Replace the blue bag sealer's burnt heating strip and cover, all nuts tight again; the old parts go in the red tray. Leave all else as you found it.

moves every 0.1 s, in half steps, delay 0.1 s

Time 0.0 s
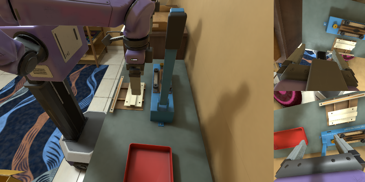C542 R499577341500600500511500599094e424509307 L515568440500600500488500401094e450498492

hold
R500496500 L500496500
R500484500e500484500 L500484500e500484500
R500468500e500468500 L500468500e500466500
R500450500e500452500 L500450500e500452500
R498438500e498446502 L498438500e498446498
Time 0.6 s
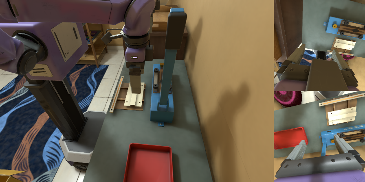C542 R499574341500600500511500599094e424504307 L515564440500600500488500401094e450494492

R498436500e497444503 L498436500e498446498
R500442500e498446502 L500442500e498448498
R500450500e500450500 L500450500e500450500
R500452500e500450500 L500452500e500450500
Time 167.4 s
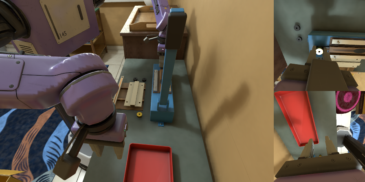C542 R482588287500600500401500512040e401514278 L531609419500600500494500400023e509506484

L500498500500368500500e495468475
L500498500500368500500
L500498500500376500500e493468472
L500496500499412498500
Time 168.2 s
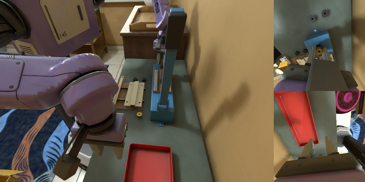C542 R482588287500600500401500512040e401514278 L532608419501600500581499441023e507498478

hold
L498498501
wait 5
L500502500
hold
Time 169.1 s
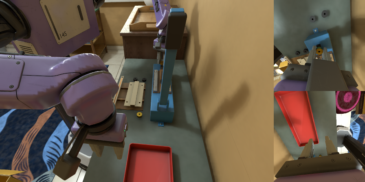C542 R482588287500600500401500512040e401514278 L532607419501600500580499440023e507498478

hold
hold
L497478506500508500500
L494460515501522502500
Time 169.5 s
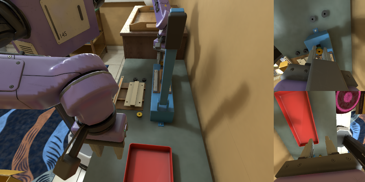C542 R482588287500600500401500512040e401514278 L531607419500600500580499440023e507497478

L486460533501556502500e480500562
L478476551501590502500e480520582
L475492565500614500500e476536596
L473500570500622500500e470542597
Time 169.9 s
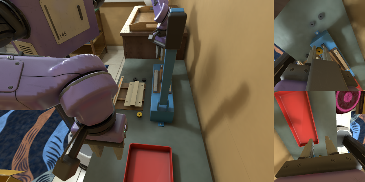C542 R482588287500600500401500512040e401514278 L528601427500600500544500410023e503499492

L474506568500622500500e466548590
L475510562502624499500e464552582
L479518556502624499500e466552570
L483528547502624499500e473552554
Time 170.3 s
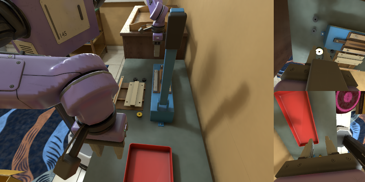C542 R482588287500600500401500512040e401514278 L524603438500600499471499404023e497508507

L488540536503624501500e486548533
L492552527503624501500
L497562520500624500500
L500568512500622500500
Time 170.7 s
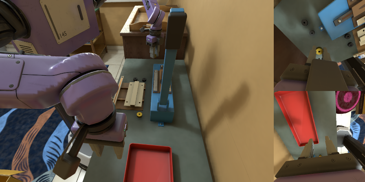C542 R482588287500600500401500512040e401514278 L523611443500600500413500450023e496516512

L500568509500612500500
L499564507500596500500e519522485
L500562504499562498500e517524486
L499562503499530498500e520522479
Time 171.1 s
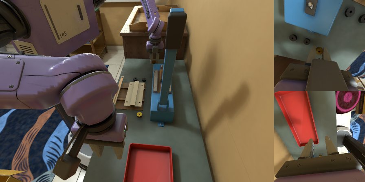C542 R482588287500600500401500512040e401514278 L523623445500600500400500508023e499520509

L500552500e519516480
L500538500
L500520500
hold
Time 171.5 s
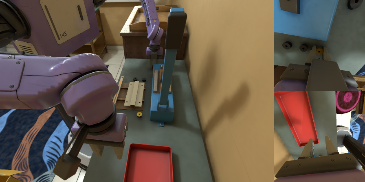C542 R482588287500600500401500512040e401514278 L523631445500600500401500512023e502522506

hold
hold
hold
L500500500
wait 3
L500500500500500500511
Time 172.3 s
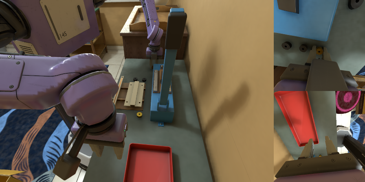C542 R482588287500600500401500512040e401514278 L523631445500600500401500511023e502522506

hold
hold
hold
L500490500
L500464500
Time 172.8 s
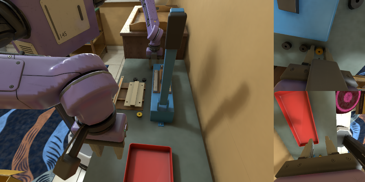C542 R482588287500600500401500512040e401514278 L523631445500600500401500511034e502522506

L499432498
L497402495
L498386485e467476530
L503384469501500502500e484468509
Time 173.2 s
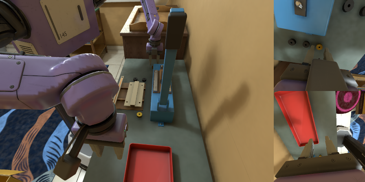C542 R482588287500600500401500512040e401514278 L523618444501600500401501511034e496518511

L510400444500500504487
L519434416502500508500
L526468391501500511500
L530490378502500512500
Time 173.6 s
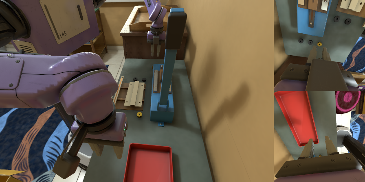C542 R482588287500600500401500512040e401514278 L525603434498600501401498511021e502509501

L530498373500500512500e561488372
L529500371500500512500e551504375
L528502374499500510500e541516378
L529502373499500510500e533522376
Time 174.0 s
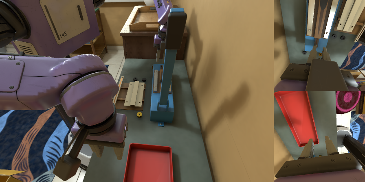C542 R482588287500600500401500512040e401514278 L530602412490600502401490511021e512508478

L528504379499500510500
L525508390499500510500
L519516416499500507500
L513530449
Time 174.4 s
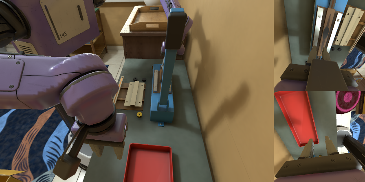C542 R482588287500600500401500512040e401514278 L534603391484599503402484511021e515513458

L506538478
L504536495
L503528501
L503520501
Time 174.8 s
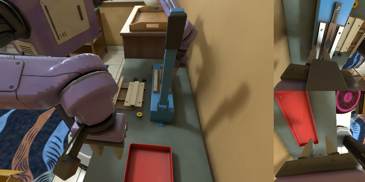C542 R482588287500600500401500512040e401514278 L535609387483598502402483511021e515517454

L503516501
L505510502
L509504500
L512504500
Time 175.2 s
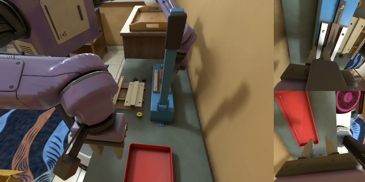C542 R482588287500600500401500512040e401514278 L536611387483599502402483511022e515518453

L512506500499500498500
L507506501499500489500
L503504501498500480500e499486514
L501502502498500471500
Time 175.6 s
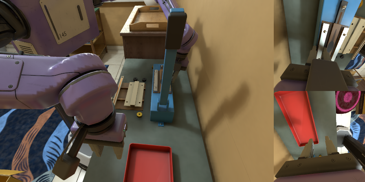C542 R482588287500600500401500512040e401514278 L536612386486599502402486512022e515517454

L501500502496500472500
hold
hold
hold
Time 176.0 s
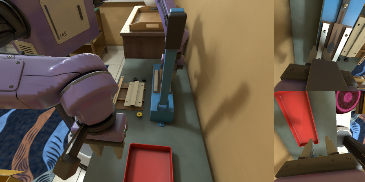C542 R482588287500600500401500512040e401514278 L536612387499600500401499512021e515514456

hold
L496500500502500499488
L494500501
L496496500
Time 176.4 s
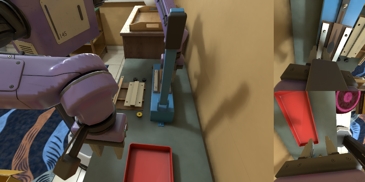C542 R482588287500600500401500512040e401514278 L536611387500600500401500512015e514513455

L500494500
L500488500
L500480500500500500494
L498474501500500500504
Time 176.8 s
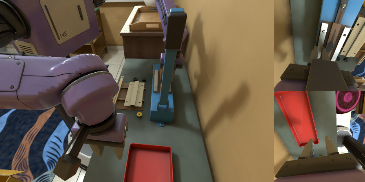C542 R482588287500600500401500512040e401514278 L536610387500600500401500512015e514512456

L498472501
L500472500
L500476500
L500484500
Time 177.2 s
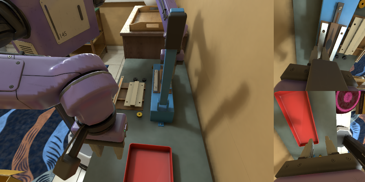C542 R482588287500600500401500512040e401514278 L536605387500600500401500512015e514509457

hold
hold
hold
L487490521
L472480543
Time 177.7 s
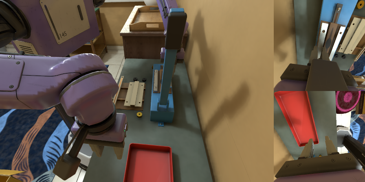C542 R482588287500600500401500512040e401514278 L536604387500600500401500512015e513508457

L452482573e489468578
L437490593e484472594
L429498607e478478604
L428500612
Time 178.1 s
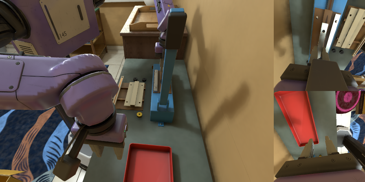C542 R482588287500600500401500512040e401514278 L527602400501600500401501512015e511503473

L428502612
L427508610
L428524605e463514601
L431544601
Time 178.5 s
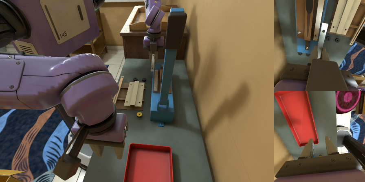C542 R482588287500600500401500512040e401514278 L515602419500600500401500512015e504502491

L437566593
L443582583
L451586571e485554550
L456584561
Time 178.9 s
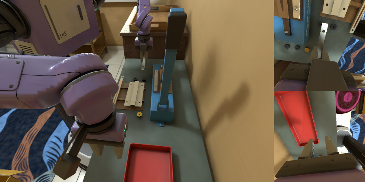C542 R482588287500600500401500512040e401514278 L505614435500600500401500512015e501510503

L471576542
L482570524
L494556510
L499540503
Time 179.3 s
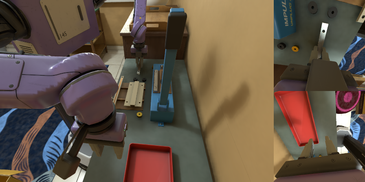C542 R482588287500600500401500512040e401514278 L500628442500600500401500512015e502517504

L500520500
hold
hold
L500502500
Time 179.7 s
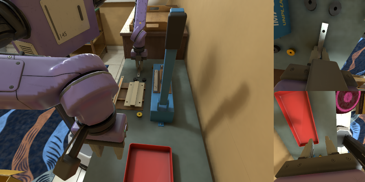C542 R482588287500600500401500512040e401514278 L500631442500600500401500512015e503518503

hold
L500500500
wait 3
L500500500500500500515
hold
L500498500
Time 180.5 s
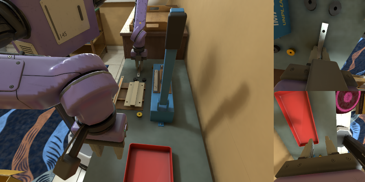C542 R482588287500600500401500512040e401514278 L500631442500600500401500512030e503518502

L500478500
L501450497
L508424477
L518414451e498452485
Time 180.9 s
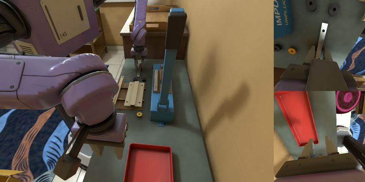C542 R482588287500600500401500512040e401514278 L500626442500600500401500512030e501514505

L529416426500500500500
L536422409
L537430399
L538434396500500500492
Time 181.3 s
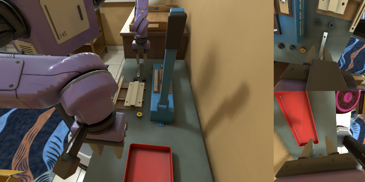C542 R482588287500600500401500512040e401514278 L505611429500600500401500512030e504504494

L539446391500500496500e525466410
L544460386497500490500
L546480382496500484500
L548494381495500480500
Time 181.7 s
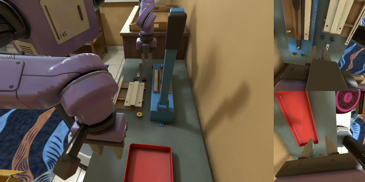C542 R482588287500600500401500512040e401514278 L512602410504600500401503512022e508499476

L546504389497500479500e514500394
L540512404495500480500e509510406
L528524436497500486500e508518433
L516536468e509522458
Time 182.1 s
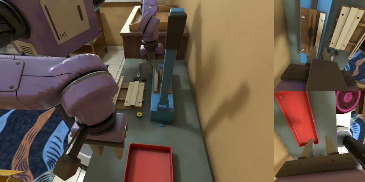C542 R482588287500600500401500512040e401514278 L519603391515599499402515511022e510500459

L507538492e509522479
L503534501e507520487
L501524502
L501518502
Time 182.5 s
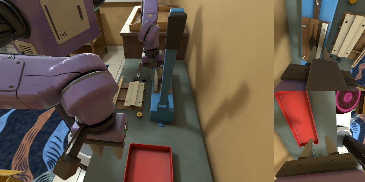C542 R482588287500600500401500512040e401514278 L520609388517599498402517511022e511503455

L498510501
L494506501
L489504501
L489504501
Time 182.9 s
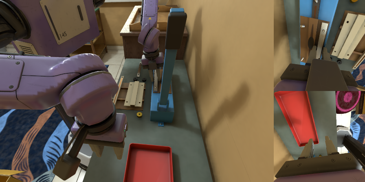C542 R482588287500600500401500512040e401514278 L520611388517598498402518511022e511504455

L492506502501500506500
L494506501502500515500
L498504501502500524500
L498502501503500530500
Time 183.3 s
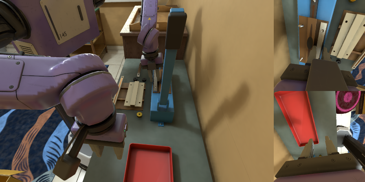C542 R482588287500600500401500512040e401514278 L519611389513599498402513511022e512505456

L500500500503500526500
L500500500
hold
hold
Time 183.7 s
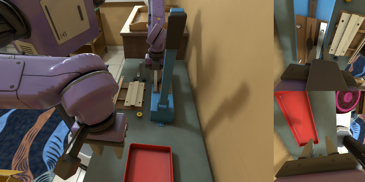C542 R482588287500600500401500512040e401514278 L519612389500600500401500512022e513509457

L503500501500500500487
L507500501
L501498502
L501494502
